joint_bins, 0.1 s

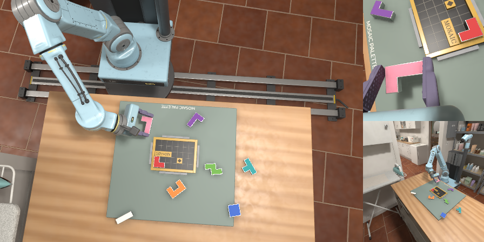R joints 49 23 67 118 -124 -47 -89, 472 180 78, 10 78 -62, 99 -12 0, 58. Torso joints 322. Base. Camera 633 323 1028, -22 -2 -98, -8 100 -1

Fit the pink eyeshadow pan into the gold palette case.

124 124 129 132 137 152 124 167 128 128 128 128
